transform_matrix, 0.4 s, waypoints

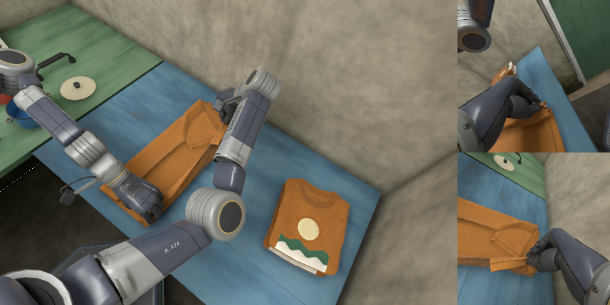R 660 -85 906, -3 -7 -100, 34 94 -7, 0, tips 15 39 125, 23 50 126, 3 48 126, -13 47 122, -28 49 109. L 307 -106 826, 2 -24 -97, -9 96 -25, 0, tips 16 -40 125, 22 -52 126, 3 -48 125, -13 -47 121, -28 -49 109. Base. Camera 214 -353 1531, 48 25 -84, 60 -79 11
right matrix: -0.939 0.343 -0.027 0.660 0.344 0.937 -0.068 -0.085 0.002 -0.073 -0.997 0.906; gripper: 0.000; thumb: 0.015 0.039 0.125; index: 0.023 0.050 0.126; middle: 0.003 0.048 0.126; ring: -0.013 0.047 0.122; little: -0.028 0.049 0.109
left matrix: -0.995 -0.093 0.024 0.307 -0.096 0.965 -0.245 -0.106 0.000 -0.246 -0.969 0.826; gripper: 0.000; thumb: 0.016 -0.040 0.125; index: 0.022 -0.052 0.126; middle: 0.003 -0.048 0.125; ring: -0.013 -0.047 0.121; little: -0.028 -0.049 0.109
base: 0.000 0.000 0.000

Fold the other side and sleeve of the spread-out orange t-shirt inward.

right matrix: -0.950 0.311 -0.001 0.660 0.309 0.944 -0.113 -0.073 -0.034 -0.108 -0.994 0.904; thumb: 0.019 0.076 0.106; index: 0.019 0.030 0.116; middle: 0.005 0.037 0.119
left matrix: -0.996 -0.084 0.024 0.308 -0.088 0.956 -0.281 -0.103 0.001 -0.282 -0.959 0.826; thumb: 0.020 -0.077 0.106; index: 0.019 -0.029 0.116; middle: 0.005 -0.039 0.120
